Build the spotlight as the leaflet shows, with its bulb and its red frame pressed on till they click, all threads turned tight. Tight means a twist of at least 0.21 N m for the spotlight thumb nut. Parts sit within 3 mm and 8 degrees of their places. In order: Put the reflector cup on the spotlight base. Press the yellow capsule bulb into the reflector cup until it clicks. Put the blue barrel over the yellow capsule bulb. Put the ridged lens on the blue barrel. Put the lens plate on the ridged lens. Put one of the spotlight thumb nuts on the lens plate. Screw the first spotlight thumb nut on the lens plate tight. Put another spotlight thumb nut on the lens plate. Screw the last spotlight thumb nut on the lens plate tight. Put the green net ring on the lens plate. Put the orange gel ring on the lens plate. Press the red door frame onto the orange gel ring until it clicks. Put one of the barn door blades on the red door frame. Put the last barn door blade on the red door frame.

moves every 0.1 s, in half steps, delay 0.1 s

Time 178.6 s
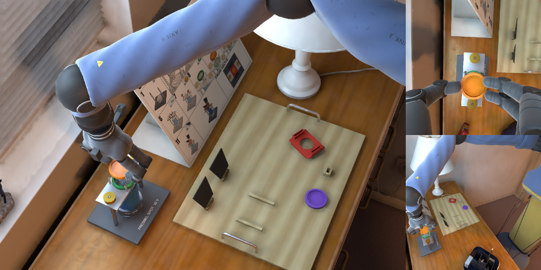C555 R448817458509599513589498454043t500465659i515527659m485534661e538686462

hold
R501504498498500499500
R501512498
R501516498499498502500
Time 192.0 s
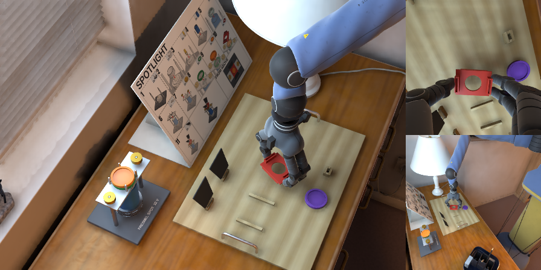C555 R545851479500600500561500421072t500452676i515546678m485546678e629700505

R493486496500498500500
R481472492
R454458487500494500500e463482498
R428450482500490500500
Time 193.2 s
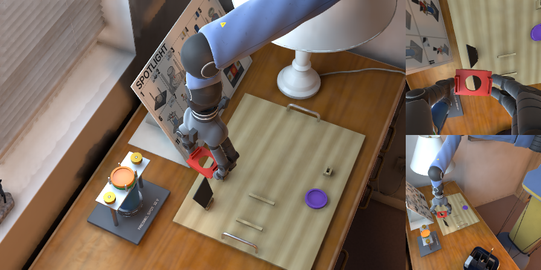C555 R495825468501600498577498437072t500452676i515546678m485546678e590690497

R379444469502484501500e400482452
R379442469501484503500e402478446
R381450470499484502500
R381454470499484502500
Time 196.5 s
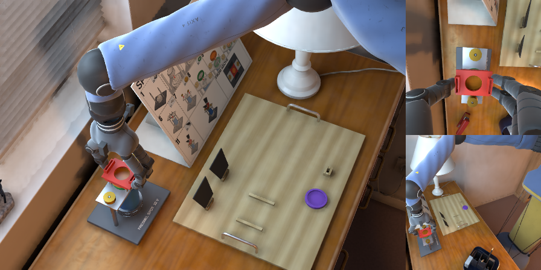C555 R448821458501600498589498454070t500454676i515547678m485547678e547690471

hold
hold
hold
R502494497
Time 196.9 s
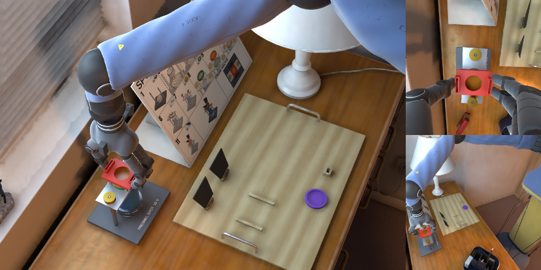C555 R448821458501600498589498454070t500454676i515547678m485547678e547689471

R502496497t500523496i500482497m500481497
Rt500508499i500494499m500494499
Rt500499500i500501500m500501500
Rt500498500i500502500m500502500
Rt500497500i500503500m500503500
Rt500497500i500504500m500504500
Rt500494500i500505500m500505500
Rt500496500i500503500m500503500
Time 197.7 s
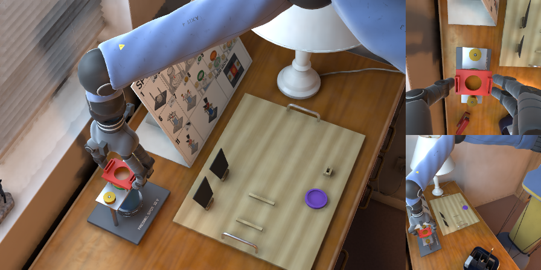C555 R448820457500600498589499454077t500450676i515549678m485549678e547689471

hold
hold
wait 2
R501486496
R502474497500502500500
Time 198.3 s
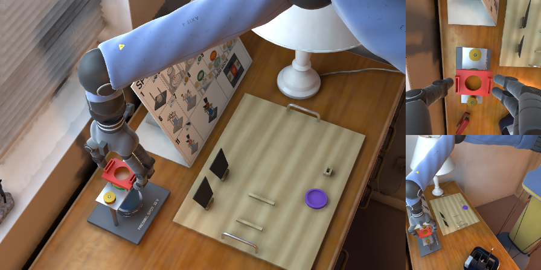C555 R448820457501600498589499454084t500446676i515553678m485553678e547689471

R514464500500516500500
R529466502501532498500t500505500i500496500m500496500
R544480505501550498500t500513500i500488500m500488500
R553498506501564498500i500488500
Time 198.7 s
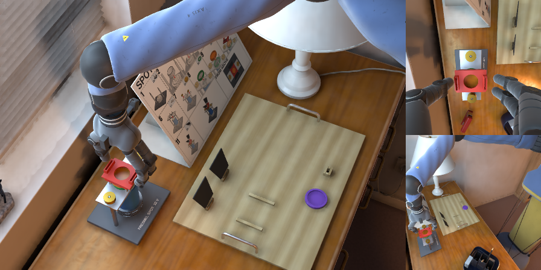C555 R451815458500600498583499444083t500446676i515552678m485552678e551687474

R558510509501570498500t500512500i500488500m500488500
R558510507499568497500t500511500i500488500m500488500e541528532
R558512507499568497500t500511500i500488500m500488500e541524529
R556510506501570498500t500511500i500488500m500488500e546524528
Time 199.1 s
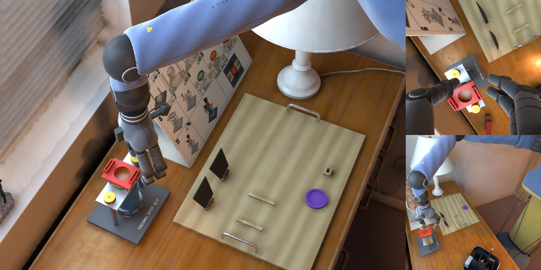C555 R461816460500600499553499415058t500460676i515540678m485540678e562691482

R558510509501572498500t500511500i500488500m500488500e546524528
R557510511499574497500t500511500i500489500m500489500
R555510514499576497500t500506499i500495499m500495499
R555514514501578498500t500502500i500498500m500497500
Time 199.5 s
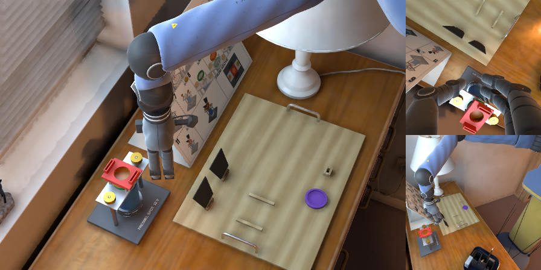C555 R474819462500600498497498400027t500475676i515524678m485524678e572695488

R550510518501580498500t500505499i500496499m500495499
R548510522501582498500t500515495i500488496m500487496
R542512523501580498500t500503499i500498499m500497499e538522515
R541512525501580498500t500510496i500492497m500491497e536520514
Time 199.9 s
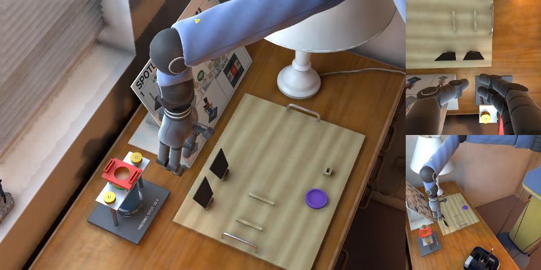C555 R484822466500600499449499414018t500479676i515520677m485520678e583701493

R535510527501582498500t500492504i500505503m500506503e533518512
R534510529501582498500m500505502
R530512531501580498500
R531514532501580498500
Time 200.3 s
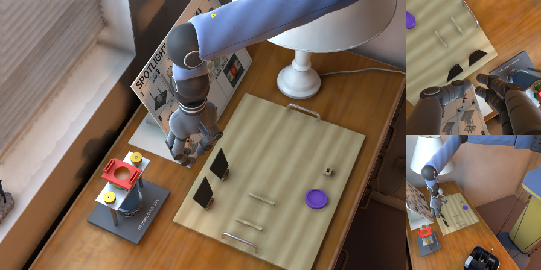C555 R492825473501600499407500464012t500482676i515517677m485516677e591704496

R529514533503582499500t500499500e529522507
R531522532503580499500e529518507
R524534525501566498500
R518546516500546500500
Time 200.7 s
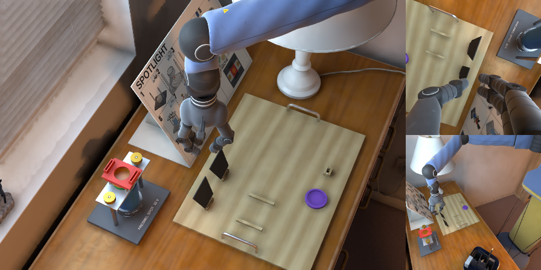C555 R498828480501600499401501516018t500479677i515519678m485519678e598708498

R509544508502526501500
R505532503
R501514498
hold
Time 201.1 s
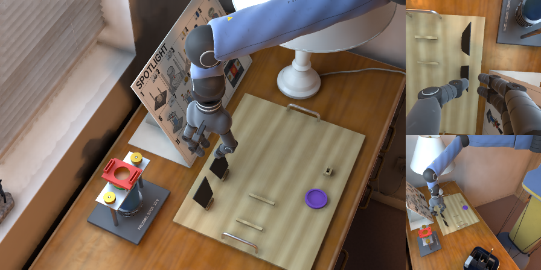C555 R501838483501600499410501544018t500479677i515519678m485519678e600713498

hold
hold
R506504494
R511514490
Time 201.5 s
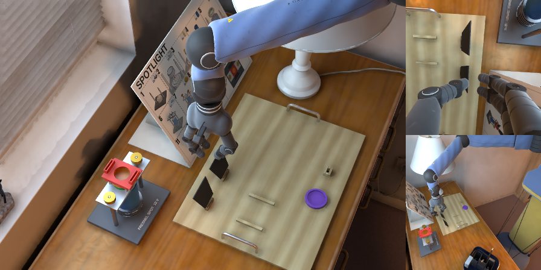C555 R501839483501600500410501544018t500479677i515519678m485519678e600714498

R517522489
R517524489
R517526492
R515526491
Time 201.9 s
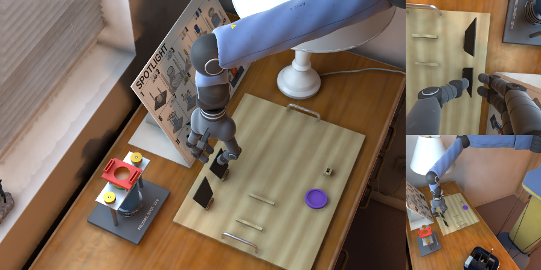C555 R503843482501600499410501544018t500479677i515519678m485519678e601716498

R515524491
R512518493
R506510494
hold
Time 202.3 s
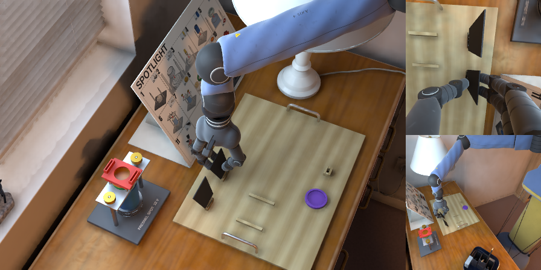C555 R506849481501600500410501544018t500479677i515519678m485519678e603718498

hold
Rt500504500i500495500m500496500
Rt500505500
Rt500505500i500494500m500495500
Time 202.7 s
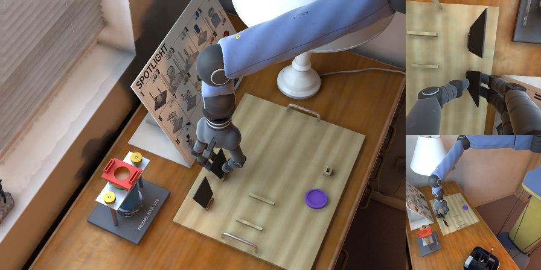C555 R506850480501600500410501544015t500481677i515518678m485518678e603719498

Rt500505500i500494500m500495500
Rt500505500i500495500m500495500
Rt500505500i500494500m500495500
Rt500500499i500495500m500495500
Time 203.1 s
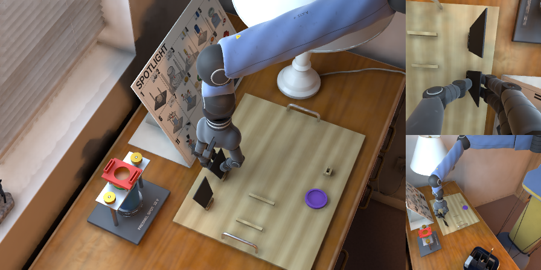C555 R506850480501600499410501544003t500486677i515511678m485512678e603719498

R501496498t500499499i500499499m500495500
Rt500505498i500497498m500498499
Rt500510497i500496497m500498498
Rt500513495i500493497m500496497
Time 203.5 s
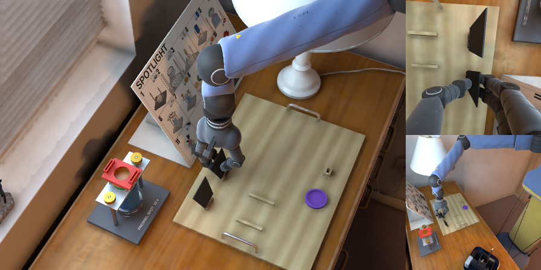C555 R506850480501600499410501544001t500485677i515509678m485509678e603719498

Rt500511496m500494497
R501494498i500492497
R499484497e499490502
R499472497
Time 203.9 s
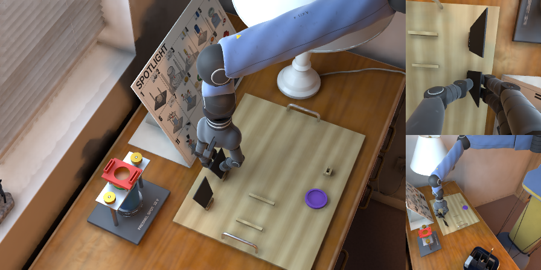C555 R507849480501600499410501544000t500488676i515509678m485510678e603719498

R499466497
R499466497
R501478498
hold
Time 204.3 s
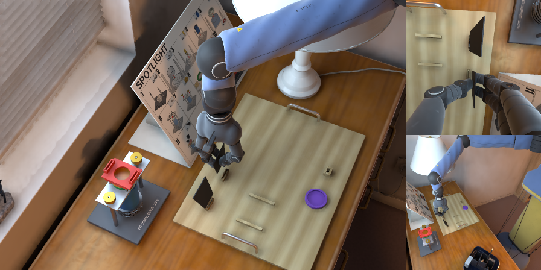C555 R506844480501600500410501544000t500489676i515509678m485510677e604716499

hold
hold
R501486496
R501470496
R493446496
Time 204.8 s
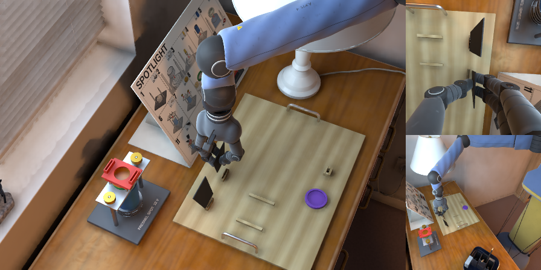C555 R506842480501600500410501544000t500489676i515509678m485510677e604715499

R483426494
R458410487497500501500e475466498
R435408479496502502500e449466491
R410418473496502502500
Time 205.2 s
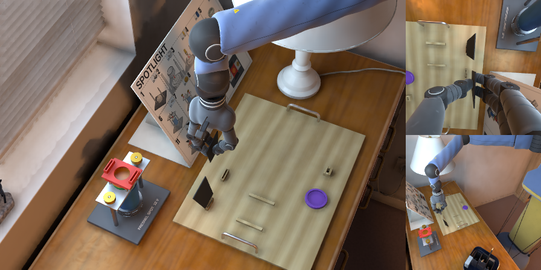C555 R500827479500600498410500544000t500489676i515508678m485510677e603710499

R398434469496502502500
R394444469494502501500
R394446469494504501500e403462463
R395448467496504502500e396426458
